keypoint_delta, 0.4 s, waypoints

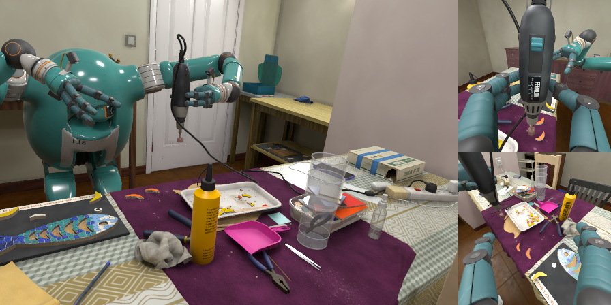R -297 190 805, 89 46 -8, -9 0 -100, 126, tips 0 -75 146, 12 74 147, -12 74 146. L -117 162 926, -59 1 -81, -81 4 59, 39, tips 0 28 145, 12 -29 146, -12 -28 146. Base. Camera 450, 3 32 95, 99 -11 0

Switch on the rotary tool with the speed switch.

R548491531509498484489497486t500500500i500500500m500500501 L453566462541494466525498495t500469486i500528490m500527490 B500500500
